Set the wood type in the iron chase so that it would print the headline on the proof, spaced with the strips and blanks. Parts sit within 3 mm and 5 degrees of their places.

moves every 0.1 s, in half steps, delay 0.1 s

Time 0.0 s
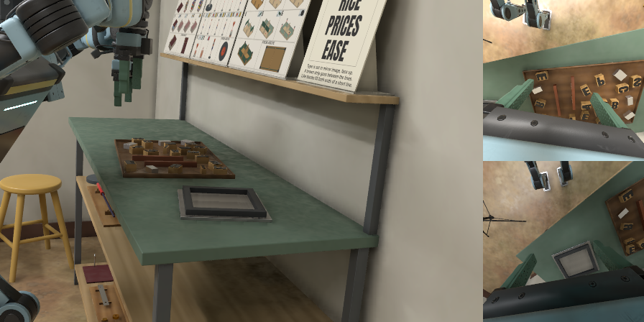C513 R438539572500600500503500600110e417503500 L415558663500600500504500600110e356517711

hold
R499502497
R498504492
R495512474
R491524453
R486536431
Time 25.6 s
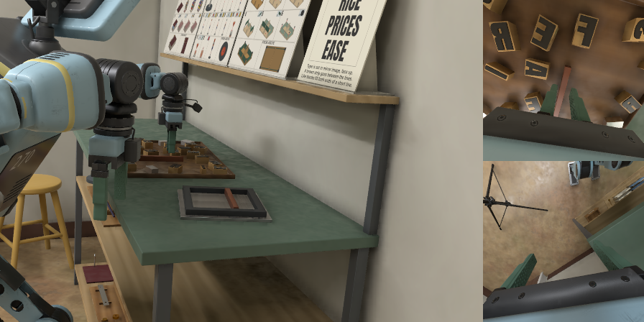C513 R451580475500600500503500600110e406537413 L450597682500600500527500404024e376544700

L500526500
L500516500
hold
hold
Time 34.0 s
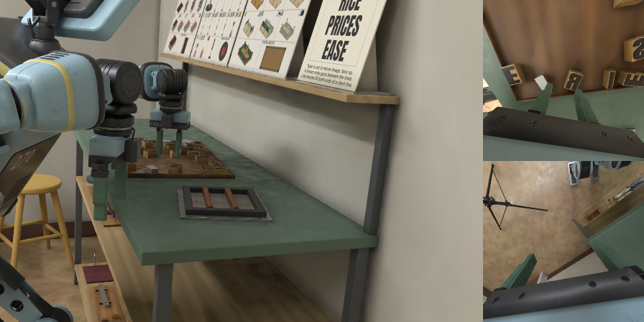C513 R451580475500600500503500600110e406537413 L452591646500600500599500490042e402548698

L437500613501514502500e356478506
L437498613500514500500e364482492
L437498613500514500500e377486482
L437500613501514502500e390486476
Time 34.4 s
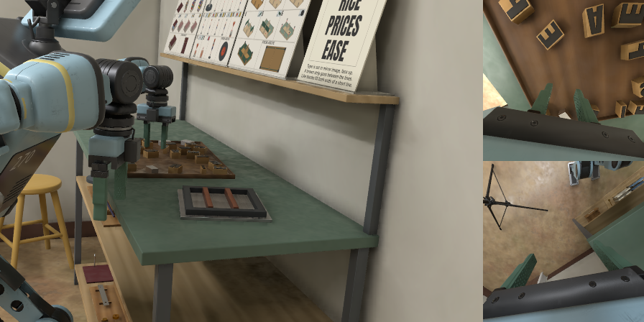C513 R451580475500600500503500600110e406537413 L438591671500600499598499479042e371543699

L437502613501514502500e408490472
L437500613501514502500e420496472
L437500613503514500500e436496472
L439504612503514500500e453498477
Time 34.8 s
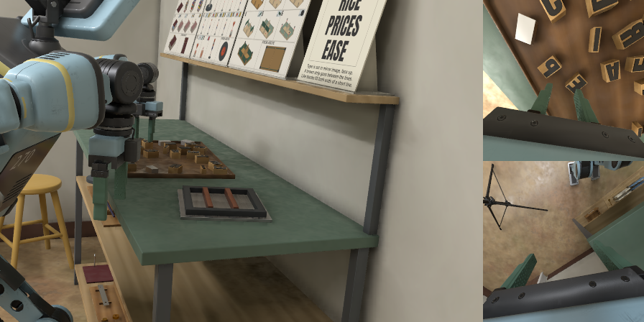C513 R451580475500600500503500600110e406537413 L424591695500600499595499470042e350541694

L442510603501514502500e465500482
L449512593500512500500e477502488
L465514565501508502500
L482514538503504500500
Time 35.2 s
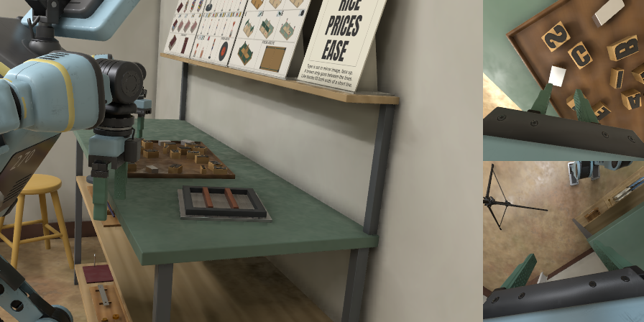C513 R451580475500600500503500600110e406537413 L412594716500600499592499461042e341541689

L493510516
L498504504500502500500
hold
hold
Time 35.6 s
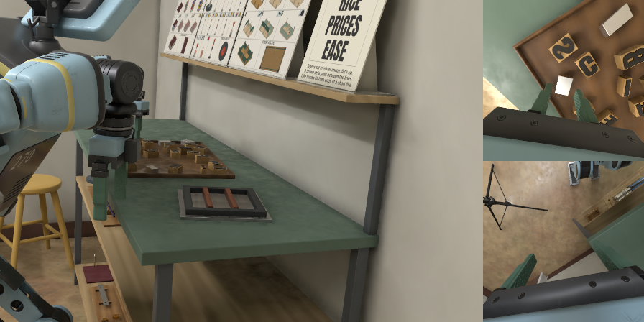C513 R451580475500600500503500600110e406537413 L410596720500600500591500459042e340541689

hold
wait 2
L500506500
L500510500
L500520500
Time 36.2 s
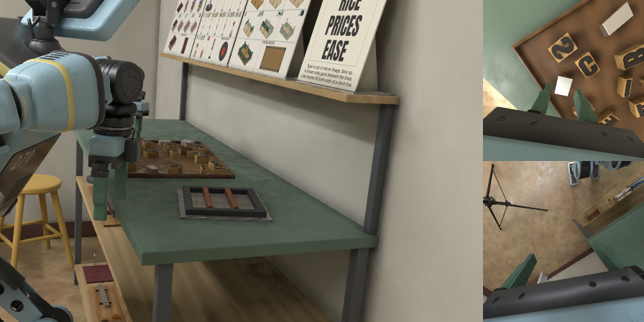C513 R451580475500600500503500600110e406537413 L410596719500600500591500459042e340541689

L500526500
L500522500
L500512500
L500506500
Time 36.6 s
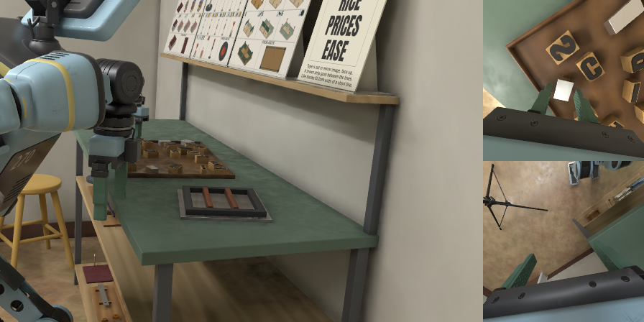C513 R451580475500600500503500600110e406537413 L410601720500600500591500459042e340542689

hold
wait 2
L500498500500500500460
L500500500500500500460
L500500500500500500460
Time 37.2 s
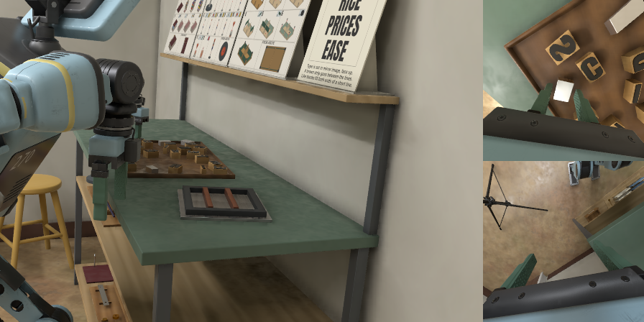C513 R451580475500600500503500600110e406537413 L410601720500600500591500459042e340542689

hold
hold
hold
L500500500500500500470
hold
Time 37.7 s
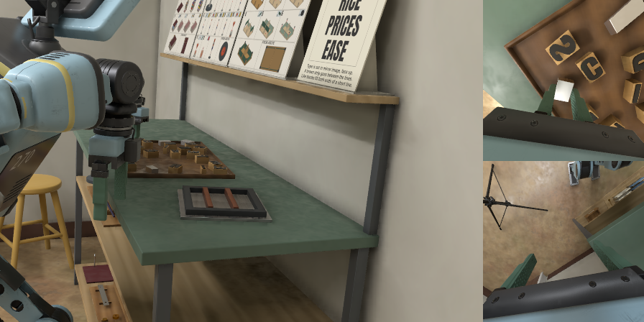C513 R451580475500600500503500600110e406537413 L410601720500600500591500459029e340542689

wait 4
L500490500
L500478500e500502500
L502458496
L507446489500502500500
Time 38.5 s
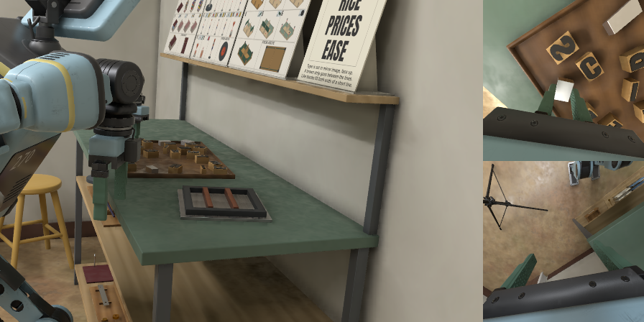C513 R451580475500600500503500600110e406537413 L410599720500600500591500459029e340542689

L522456467500506500500
L537476441500512500500
L554492415500516500500e531504516
L566498397500518500500e545510523
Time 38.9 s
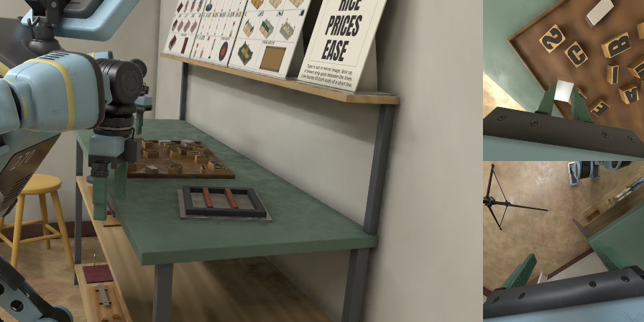C513 R451580475500600500503500600110e406537413 L415590712501600500589500455029e342540690

L573500390500520500500e561506528
L573500387500520500500e571506530
L573502387497520500500e586510530
L574500388497520500500e601514529
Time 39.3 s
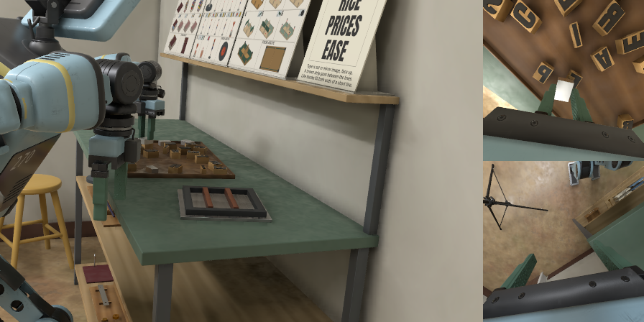C513 R451580475500600500503500600110e406537413 L430590689500600501582501443029e354542695

L573500387499520498500
L574500385499520498500
L573500387500520500500
L574500388500522500500
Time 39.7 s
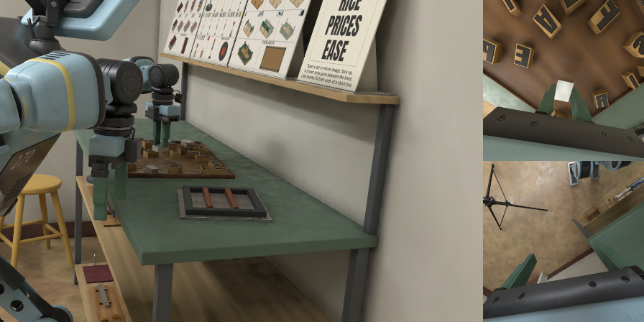C513 R451580475500600500503500600110e406537413 L446590665500600500572500431029e380544700

L574500388499522498500
L573500387497520500500
L573500387499520498500e638516445
L573500387499520498500e629512434
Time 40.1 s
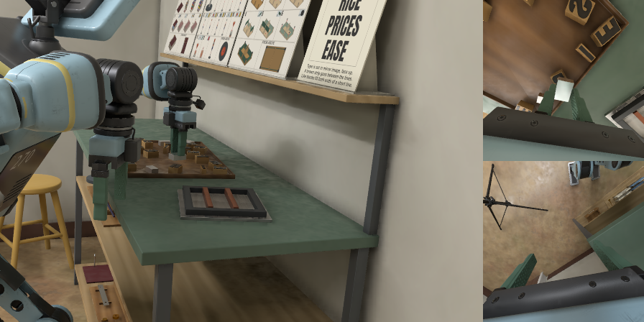C513 R451580475500600500503500600110e406537413 L463590640500600500560500420029e412550695

L573498387500520500500e622508422
L573500387500520500500e611506412
L573500387499520498500e598504408
L573500387499520498500e587502401
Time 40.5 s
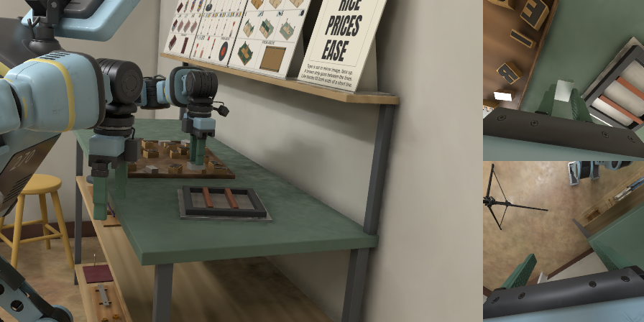C513 R451580475500600500503500600110e406537413 L479590616499600501547501412029e439552678

L574500385499520498500e579496392
L574500385499522498500
L574500388499522498500
L573502390499520498500
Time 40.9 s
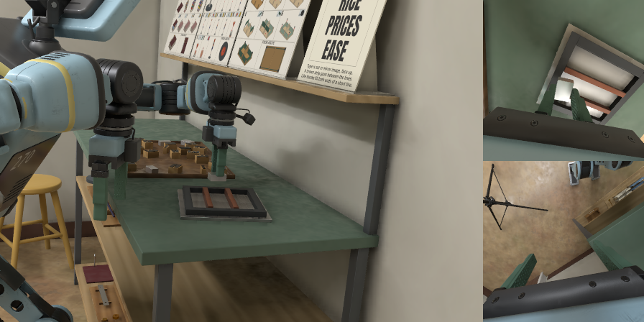C513 R451580475500600500503500600110e406537413 L495590591499600500533500406029e456551654

L569508395500518497500
L562512406500518497500
L547514434499514498500
L528514462499508498500
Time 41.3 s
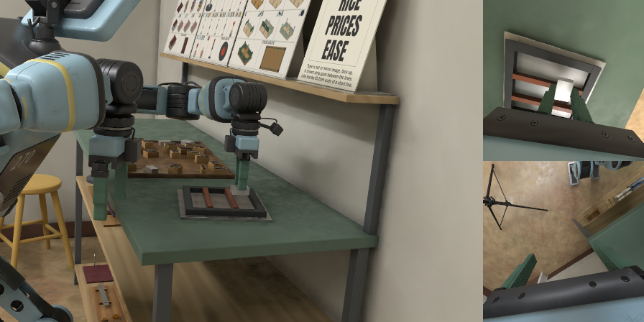C513 R451580475500600500503500600110e406537413 L510591568499600501519501402029e465550628

L514510486
L506506498
hold
L501500502
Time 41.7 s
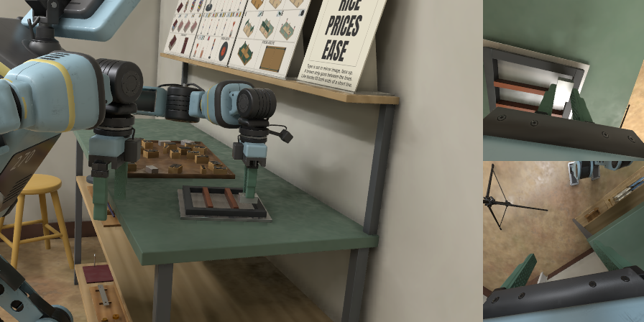C513 R451580475500600500503500600110e406537413 L514594563500600500516500401029e465550621

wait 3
L500500500
L499502498
L499504498
L500508500
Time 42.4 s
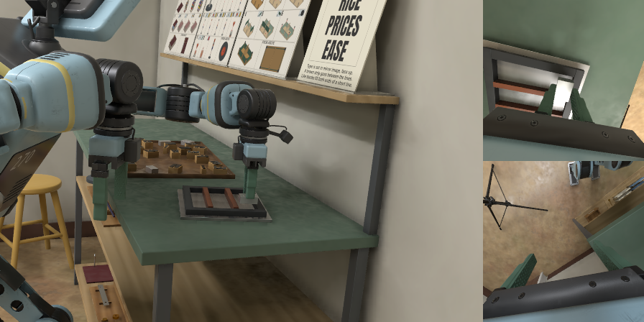C513 R451580475500600500503500600110e406537413 L514594563500600500516500401029e465551621

L500510500
L500510500
L500508500
L500508500
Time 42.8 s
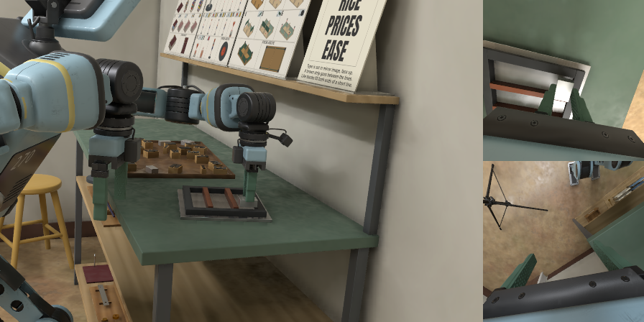C513 R451580475500600500503500600110e406537413 L514596563500600500516500401029e465552621

L500510500
L502510499
L503510497
L502510496
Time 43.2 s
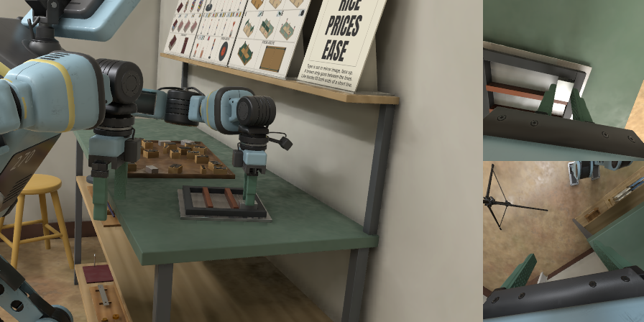C513 R451580475500600500503500600110e406537413 L514598562500600500516500401029e465553621

L502510496
L502510499
L502508499
hold
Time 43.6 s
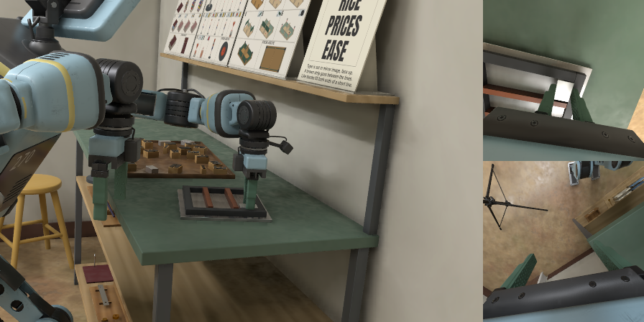C513 R451580475500600500503500600110e406537413 L514600562500600500516500401029e465554620

hold
L502504499500502500510
L500502500500502500506
Le500496503
hold
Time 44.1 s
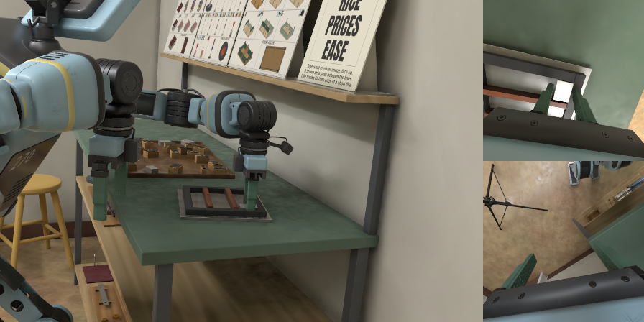C513 R451580475500600500503500600110e406537413 L515600562500600500515500401035e465554620

hold
hold
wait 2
L500492500
L500480503500498500500
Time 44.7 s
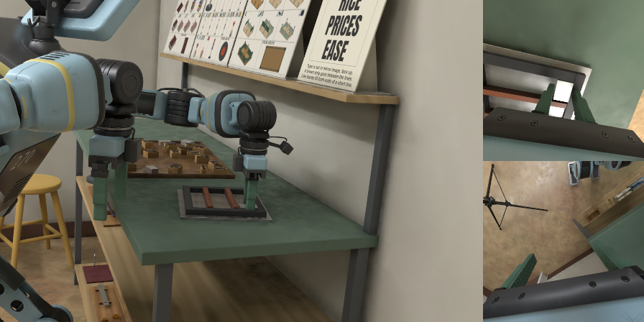C513 R451580475500600500503500600110e406537413 L515600562500600500515500401035e465553620

L497462513500494500500
L493456529500490500507
L484466559500478500500
L474484588500468500500e488496593
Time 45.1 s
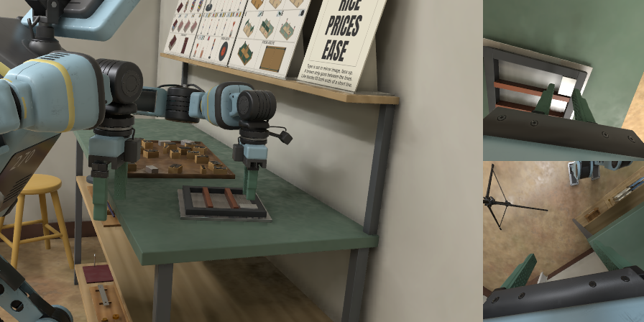C513 R451580475500600500503500600110e406537413 L514593565500600500519500402037e465551623

L467496612500460500500e475502615
L465498621500454500500e463508620
L463500626498452501500e454508617
L463500626498454501500
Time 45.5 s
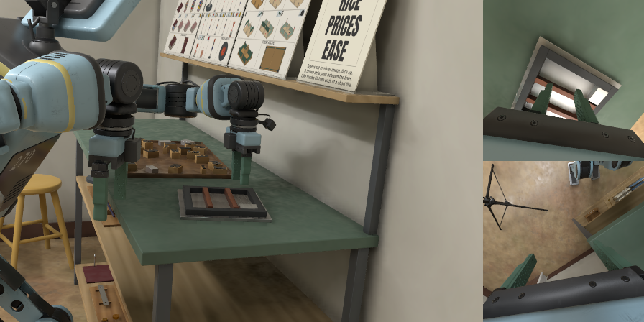C513 R451580475500600500503500600110e406537413 L507591587501600500546500411042e460551646

L464502627501454502500
L464502627501452502500
L463500626501452502500
L463500626500454500500
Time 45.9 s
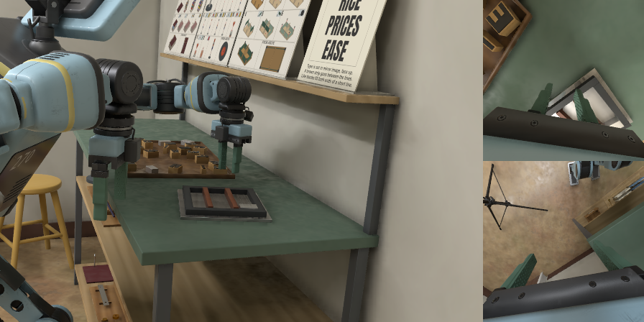C513 R451580475500600500503500600110e406537413 L499591615501600500574499433042e447553669

L464500624500454500500e417494575
L463502626500454503500e415490567
L464500627500454503500e416488558
L464500624500454500500
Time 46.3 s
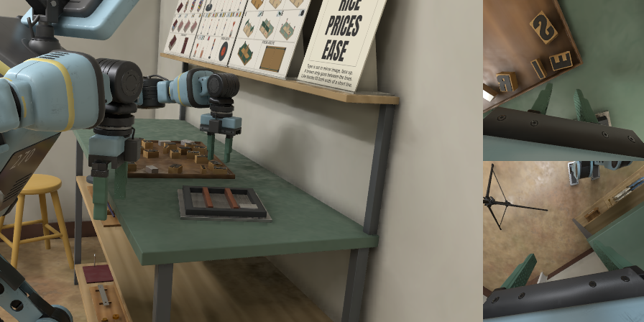C513 R451580475500600500503500600110e405537413 L490591642500600500593500463042e429552685

L464500624500452500500
L464500624501452502500
L464500624501454502500
L464500624502454499500
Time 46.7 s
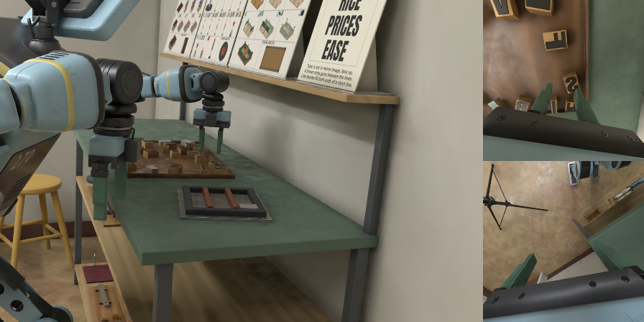C513 R451580475500600500503500600110e406537413 L482591669500600499600500498042e411550695

L464500624502454499500
L464500624500454500500
L464500624501454502500
L463500626501454502500
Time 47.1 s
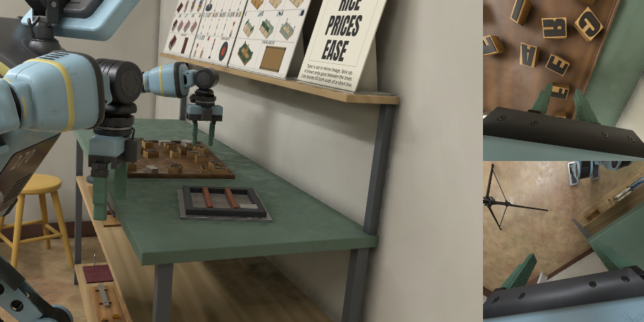C513 R451580475500600500503500600110e406537413 L474591696501600499594500533042e398548699

L464500624500454500500
L464500624502454499500
L464502624503454500500
L466504623501454502500
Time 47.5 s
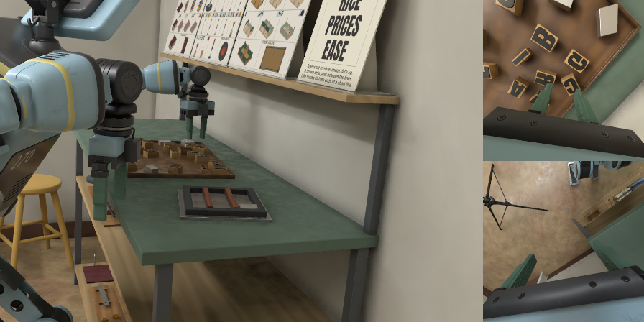C513 R451580475500600500503500600110e406537413 L466591724500600500577500564042e394547699

L470510615500458500500
L474514601502462499500
L483516571502474499500
Re498500501 L492516540503486500500e532496492
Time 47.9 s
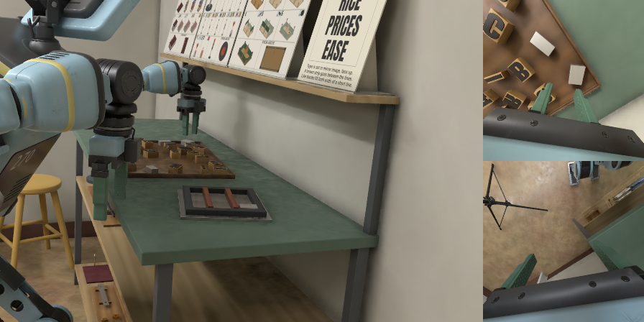C513 R451580475500600500503500600110e406537413 L458593749501600499553500585042e401548698

L498510517503494500500
L502504506
L501502502501500502500
hold
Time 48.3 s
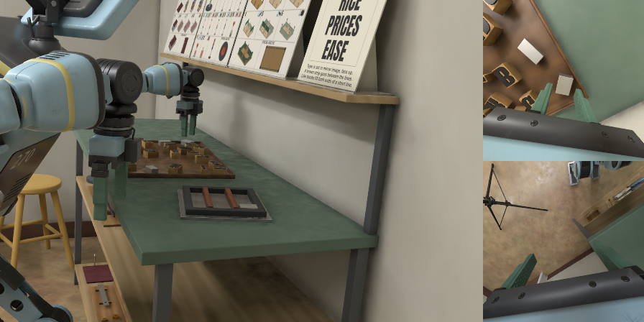C513 R451580475500600500503500600110e406537413 L456596754501600500547500588042e405548697

hold
hold
hold
L500504500500498500500
L500510500
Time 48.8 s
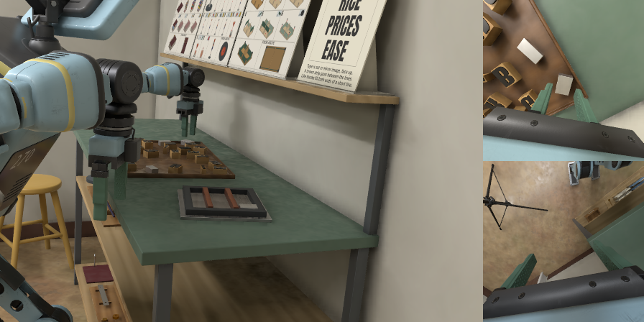C513 R451580475500600500503500600110e406537413 L456596754500600500547500588042e406548697

L500520500
L500526500
L500522500
L500514500
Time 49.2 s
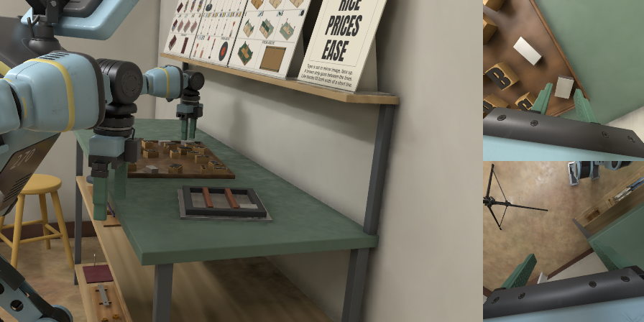C513 R451580475500600500503500600110e406537413 L456599754500600500546500589042e406549697

hold
hold
hold
L500500500500500500460
L500500500500500500460
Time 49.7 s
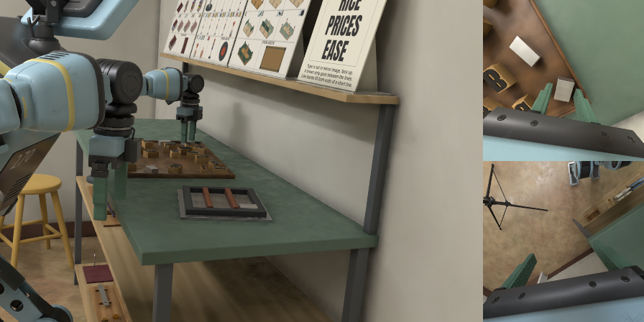C513 R451580475500600500503500600110e406537413 L456601754500600500546500589042e405550697

L500500500500498500463
hold
L500500500500500500500
hold
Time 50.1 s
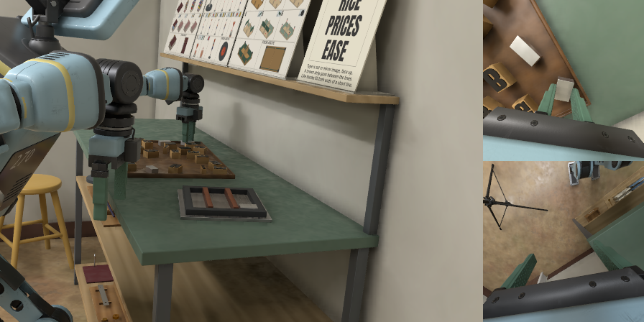C513 R451580475500600500503500600110e406537413 L456601754500600500545500589029e405550697

hold
L500490500
L500478500
L502458499502500496500
L502446490502498493500
